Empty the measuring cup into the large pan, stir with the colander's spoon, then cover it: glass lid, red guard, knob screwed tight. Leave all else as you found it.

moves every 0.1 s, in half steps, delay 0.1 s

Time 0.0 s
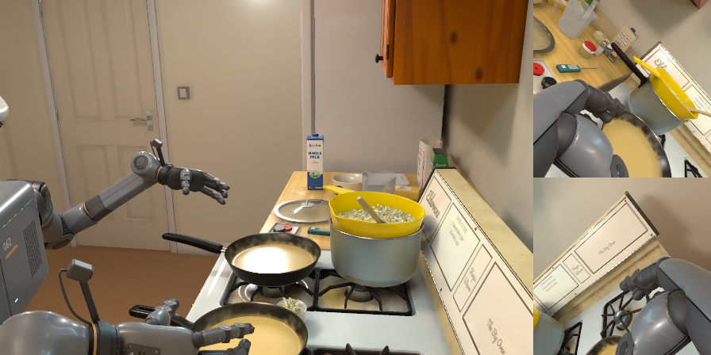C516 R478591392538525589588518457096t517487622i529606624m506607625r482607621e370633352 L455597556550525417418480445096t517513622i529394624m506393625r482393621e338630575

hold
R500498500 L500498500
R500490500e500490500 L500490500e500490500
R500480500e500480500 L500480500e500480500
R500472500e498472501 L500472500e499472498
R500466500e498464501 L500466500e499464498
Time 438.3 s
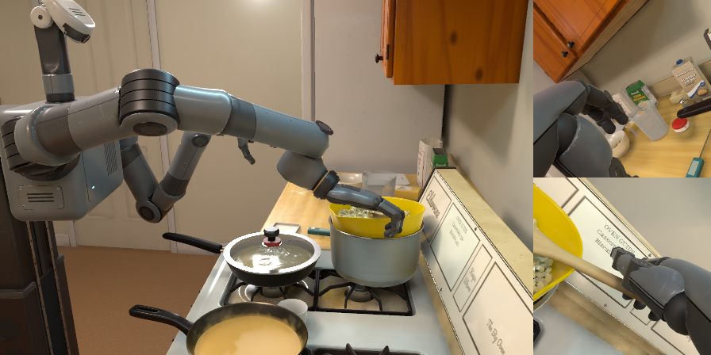C516 R554597476527595483593470479000t566595580i527581605m506585611r484579605e454522439 L494575583542588523424548456065t517494624i527413624m506412625r487460567e410616590

hold
hold
hold
hold
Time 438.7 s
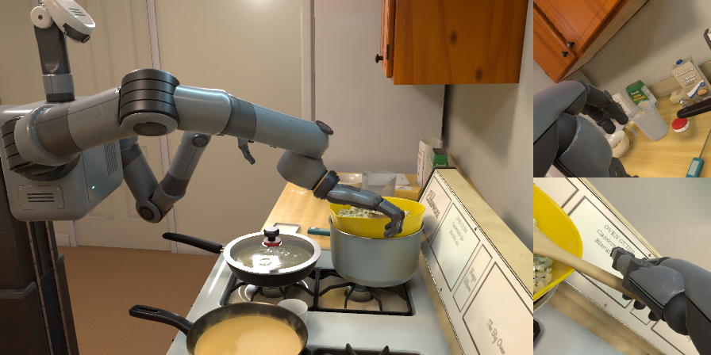C516 R554597476527595483593470479000t566595580i527581605m506585611r484579605e454522439 L494575583542588523424548456065t517494624i527413624m506412625r487460567e410616590

hold
hold
hold
hold
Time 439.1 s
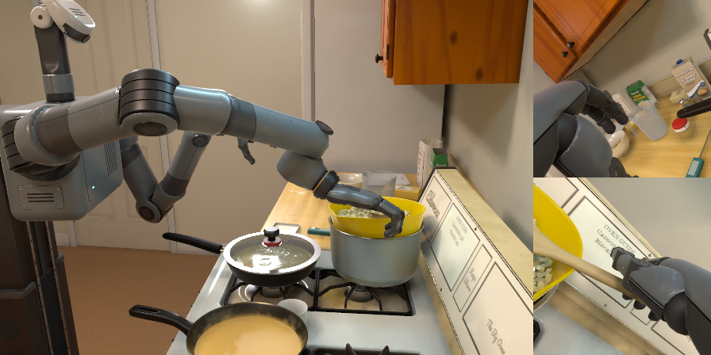C516 R554597476527595483593470479000t566595580i527581605m506585611r484579605e454522439 L494575583542588523424548456065t517494624i527413624m506412625r487460567e410616590

hold
hold
hold
hold
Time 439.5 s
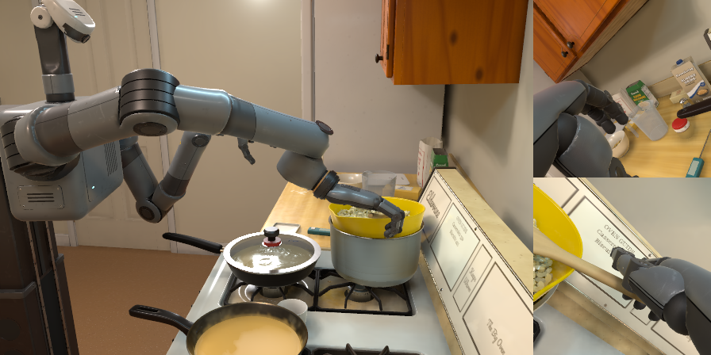C516 R554597476527595483593470479000t566595580i527581605m506585611r484579605e454522439 L494575583542588523424548456065t517494624i527413624m506412625r487460567e410616590

hold
hold
hold
hold
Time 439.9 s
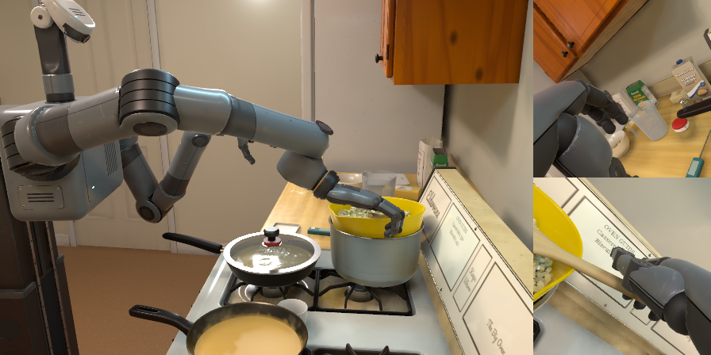C516 R554597476527595483593470479000t566595580i527581605m506585611r484579605e454522439 L494576583542588523424548456065t517494624i527413624m506412625r487460567e410616590

hold
hold
hold
hold
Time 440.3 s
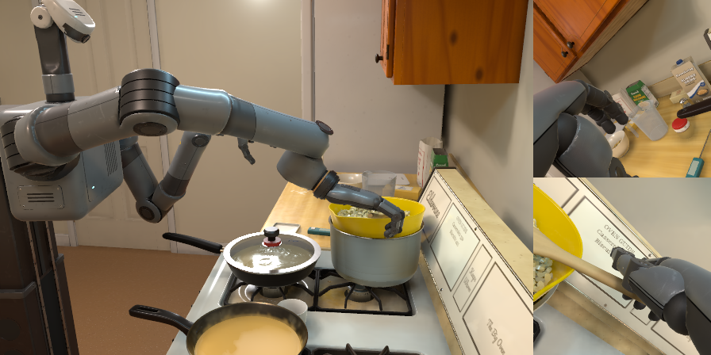C516 R554597476527595483593470479000t566595580i527581605m506585611r484579605e454522439 L494575583542588523424548456065t517494624i527413624m506412625r487460567e410616590

hold
hold
hold
hold
